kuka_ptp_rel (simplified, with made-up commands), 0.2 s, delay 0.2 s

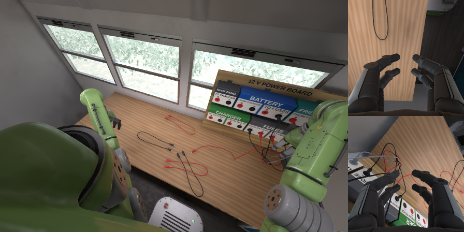R joints 16 -4 96 28 110 158 -45, 516 -322 313, 5 -3 -100, -77 64 -6, 26, tips 18 -21 147, 18 21 147, -18 21 147, -18 -21 147. L joints 53 -18 85 49 66 -155 14, 325 526 223, 0 0 -100, -100 -2 0, 26, tips 18 21 147, 18 -21 147, -18 -21 147, -18 21 147. Torso joints 743. Base. Camera 104 32 826, 59 26 -76, 40 -92 0

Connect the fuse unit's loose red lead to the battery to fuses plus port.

R: PTP_REL {A1 -6.28, A2 -3.37, A3 -2.38, A4 3.50, A5 3.27, A6 -4.81, A7 -3.82}
L: GRIP(25.7)
